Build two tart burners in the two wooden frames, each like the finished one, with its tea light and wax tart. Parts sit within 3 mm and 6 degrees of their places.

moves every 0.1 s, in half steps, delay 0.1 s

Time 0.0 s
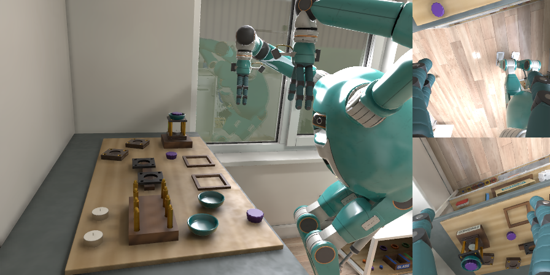C516 R536542541500600499495499400126t500425646i512574647m488574647e561495611 L562529450500600499507501600126t500575645i512426647m488426647e623489411

hold
B501501501
B505505502
B510510505
B514516508
B518520510
B522524511
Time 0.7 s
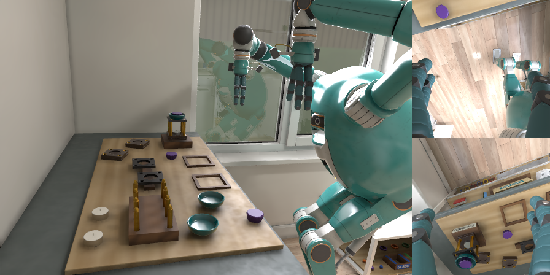C516 R532542536500600499496499400126t500425646i512574647m488574647e556495606 L560529445500600499505501600126t500575645i512426647m488426647e621489407

B526528513
B529532516
B531534517
B533536518
B534537518
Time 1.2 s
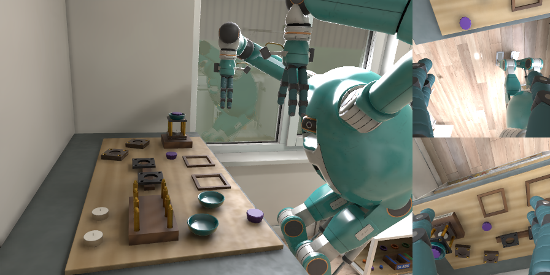C516 R518542514500600499501499400126t500425646i512574647m488574647e537495586 L550529425500600499500501600126t500575645i512426647m488426647e613489390

B534538518
B534538518
B533536518
B532535517
B530533516
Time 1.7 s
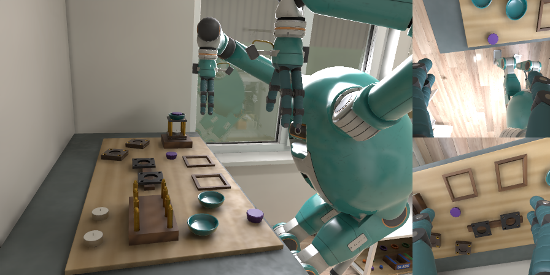C516 R500542485500600500508500400126t500425646i512574647m488574647e515495559 L538529399500600499493501600126t500575645i512426647m488426647e604489369

B527530515
B524526513
B520521510
B516517508
B512513507
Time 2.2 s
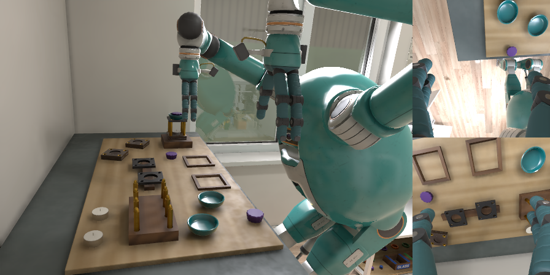C516 R487543462501600500514500401126t500425646i512574647m488574647e497495534 L530529377500600499488501599126t500575645i512426647m488426647e597489350

B507508504
hold
hold
hold
hold
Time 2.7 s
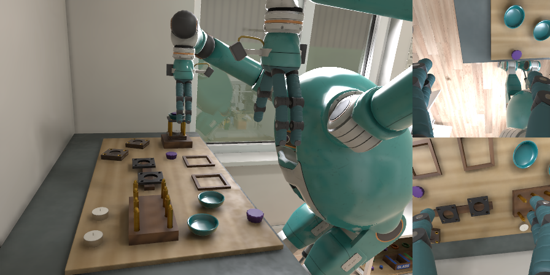C516 R486542458500600500515499401126t500425646i512574647m488574647e496495531 L530529374500600499487501599126t500575645i512426647m488426647e597489347

hold
hold
L497500499
L491502495503498503500
L483504490508496503500e492518486
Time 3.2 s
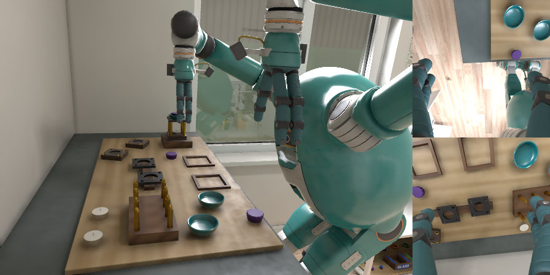C516 R486542458500600500515499401126t500425646i512574647m488574647e496495531 L529529373500600499487501599126t500575645i512426647m488426647e597489347

L475508483511496504500e484528479
L464512478512494508500e481536476
L456516475515492509500e475542474
L448522475518492507500e466548471
L439528474518490507500e455554472
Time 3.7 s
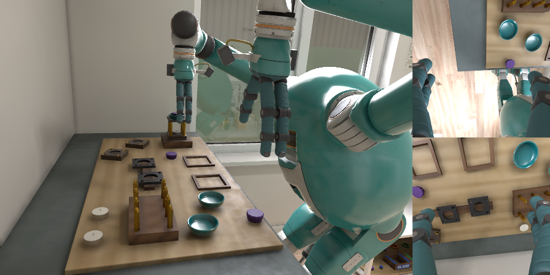C516 R486543457501600500515499401126t500425646i512574647m488574647e496495531 L521531369495599509482490598126t500575645i512426647m488426647e592496342

L431538476518490505500
L424546481519490503500
L417554486518490501500e428562486
L409562496517492499500e423558494
L404564509514494498500e412558503
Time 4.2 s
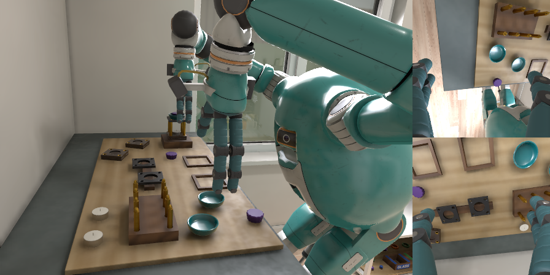C516 R486542457500600500515499401126t500425646i512574647m488574647e496495531 L502542364490596527474472592126t500575645i512426647m488426647e576513336

L402572521511494495500e405556513
L403574533506496493500e405550522
L404574546501498493500e401540534
L407574558497500493500e404536544
L413568566492502492500e401524554
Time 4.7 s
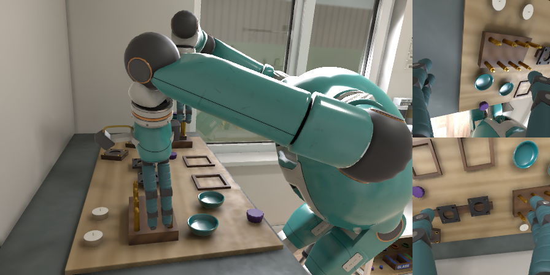C516 R486542457500600500515500401126t500425646i512574647m488574647e496495531 L476561371494594535468465588126t500575645i512426647m488426647e551527341

L422562571488502492500e411518561
L427554573484504494500e416512567
L434544573483506496500e424500570
L445540568480506498500
L451526563478506501500
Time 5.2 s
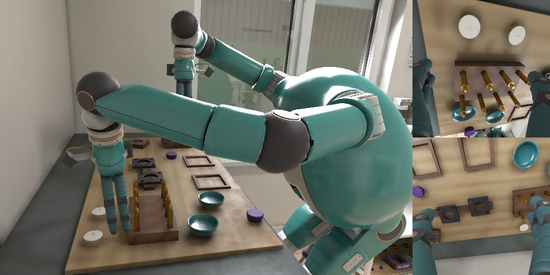C516 R486543457501600500515500401126t500425646i512574647m488574647e496495531 L456578390502597524470477593126t500575645i512426647m488426647e526531358

L459522555481504502500
L463516549481504502500e463490560
L468510542482504504500e469486553
L475504533486504504500e475488544
L484504524490504502500
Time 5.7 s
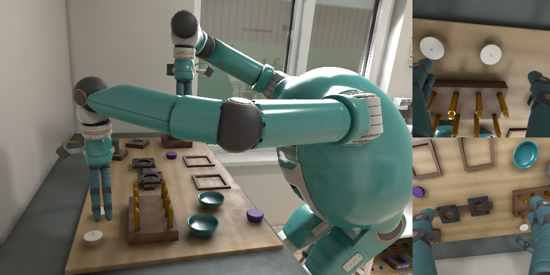C516 R486542457500600500515500401126t500425646i512574647m488574647e496495531 L444583404501600506474495596126t500575645i512426647m488426647e514530376

L489502516492502501500
L493502510
L497500503498500501500
hold
hold
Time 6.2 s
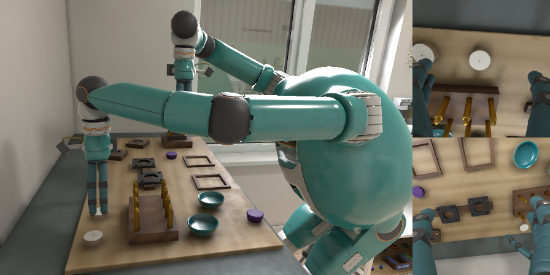C516 R486542457500600500515500401126t500425646i512574647m488574647e496495531 L442583408500600500476500597126t500575645i512426647m488426647e511529382

hold
R482500514500502500500t500506500i500494500m500494500 L500510500t500494500i500506500m500506500
R462502532500504500500t500512500i500488500m500488500 L502520499t500488500i500512500m500512500
R440514548500506500500 L503516501t500488500i500512500m500512500
R425528559500508500500t500510499i500490499m500490499 L500506500t500490500i500511500m500511500
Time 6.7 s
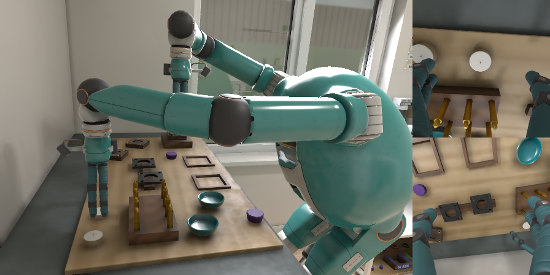C516 R482543461500600499513499401120t500431646i512568647m488568647e495496534 L442585408500600500476500597120t500569646i512432647m488432647e511530381

R419540564500510500500t500507500i500489500m500489500 Lt500493500i500511500m500511500
R420544566500508500500t500506500i500491500m500491500e495526539 Lt500495500i500511500m500511500
R420548566501508502500t500505500i500495500m500495500 Lt500495500i500511500m500511500
R421548565501510502500t500504500i500501500m500501500 Lt500494500i500511500m500511500
R421552563501510502500t500499500i500497500m500497500 Lt500493500i500511500m500511500
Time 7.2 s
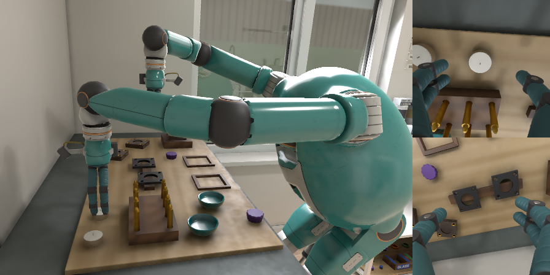C516 R461553477501600499506499400093t500443646i512553647m488553647e494503544 L442586408500600500476500597091t500557646i512449647m488449647e511530381

R422552562501508502500t500499500i500498500m500498500 Lt500492500i500511500m500511500
R422554562500508500500i500499500m500499500 Lt500491500i500512500m500512500
R424554561500508500500t500506500i500497500m500497500 Lt500491500i500510500m500510500
R425558559503508501500t500504500i500500499m500500499e492530492 Lt500491500i500505500m500505500
R425560559503508501500i500498500m500498500e491528484 Lt500491500i500504500m500504500
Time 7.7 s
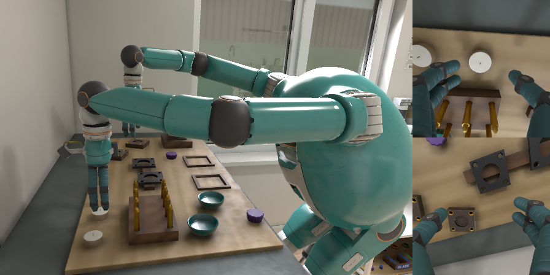C516 R440567494501600499497499400091t500444646i512552647m488552647e492513548 L442586408500600500476500597064t500546646i512465647m488465647e511530381

R430558555501508502500i500501500m500501500 Lt500489500
R437558551501506502500 Lt500498499i500504499m500504499
R453550538501504502500 Lt500497500i500501500m500501500
R472538521 Lt500497500
R486520508501502502500 Lt500496500i500499500m500499500
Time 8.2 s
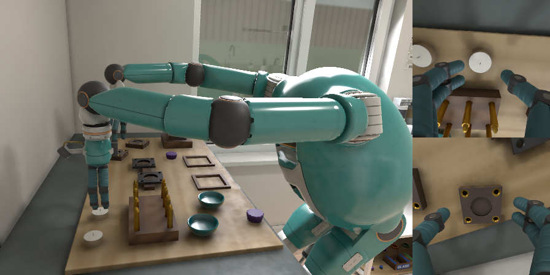C516 R422583508501600500491500400087t500447646i512551647m488551647e489523542 L442586408500600500476500597050t500536646i512469646m488469646e511530381

hold
hold
hold
R498512495498500501500
R495526489497500499500
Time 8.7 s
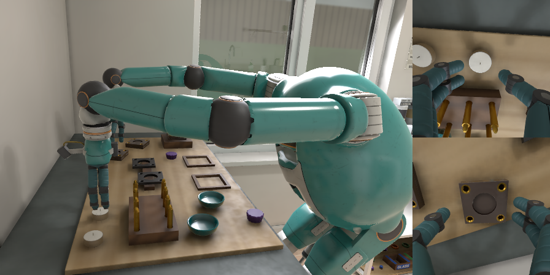C516 R421585509500600500490500400087t500447646i512551647m488551647e489525540 L442586408500600500476500597047t500533646i512469647m488469647e511530381

R496532491
R498528496t500504500i500496500m500496500
R500522500t500512500i500488500m500488500
R500518500i500488500m500488500
Rt500509500i500489500m500489500
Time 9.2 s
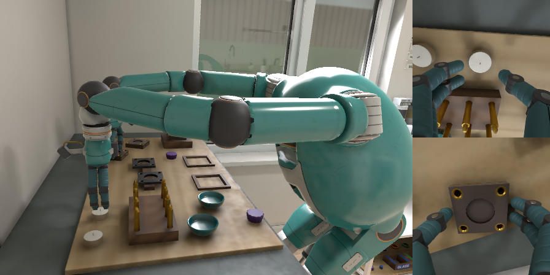C516 R420593508501600499490499401075t500453646i512545647m488545647e488529538 L442586408500600500476500597047t500533646i512469647m488469647e511530381

R500504500t500496500i500499500m500499500
Rt500500499i500498500m500498500
Rt500504500i500497500m500496500
Rm500497500
Rt500507500i500494500m500494500
R502498499t500507500
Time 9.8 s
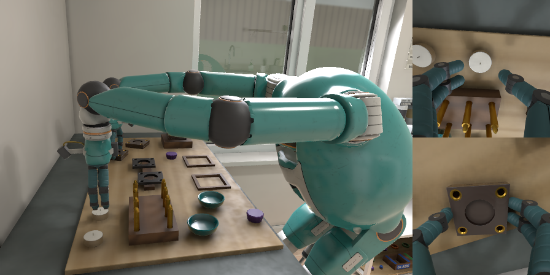C516 R420593508500600499490499401073t500453646i512543647m488543647e488529538 L442586408500600500476500597047t500533646i512469647m488469647e511530381

R511484500500498500500
R524468500500496500500
R548462499498494501500e514462566
R573468497498492501500
R591476499500490500500
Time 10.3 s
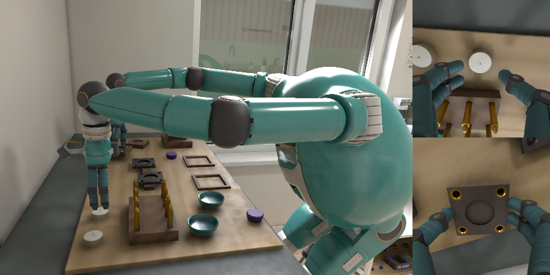C516 R425588508500600499493499400072t500453646i512542647m488542647e490525547 L442586408500600500476500597047t500533646i512469647m488469647e511530381

R602480499499488498500
R610484498499486498500e533474571 Le498500501
R612490497499486498500e534474562
R611494495499486498500
R614496496499486498500
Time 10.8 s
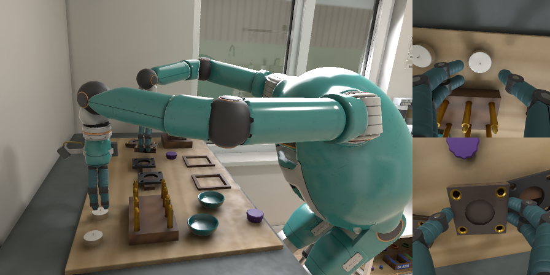C516 R453584507500600499504499400072t500453646i512542647m488542647e498517567 L442586408500600500476500597047t500533646i512469647m488469647e511530381

R614496496499484498500
R612498497499484498500
R609502496499486498500e522486525
R607506495501488497500
R588510497501490497500
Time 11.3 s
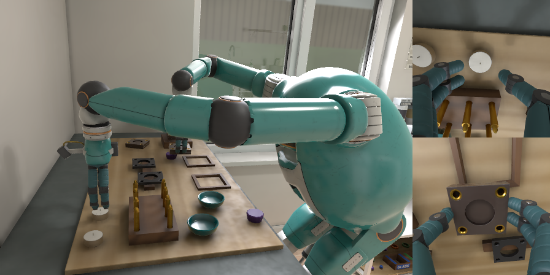C516 R483584506500600499518499402072t500453646i512542647m488542647e506514578 L442586408500600500476500597047t500533646i512469647m488469647e511530381

R560518498499492498500
R532516499
R514508498500498500500
hold
hold
